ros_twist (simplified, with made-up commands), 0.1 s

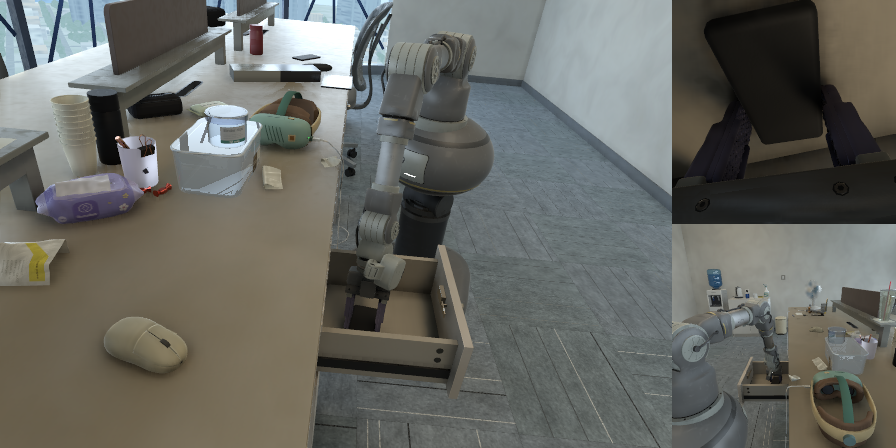R 564 267 519, 27 21 -94, -60 80 0, 57. Camera 1158 752 1221, -61 -61 -51, -74 67 8

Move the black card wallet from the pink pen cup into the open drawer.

twist: {linear: {x: -0.073, y: 0.083, z: 0.093}, angular: {x: 0.00, y: 0.00, z: 0.36}}
gripper: {position: 0.047}
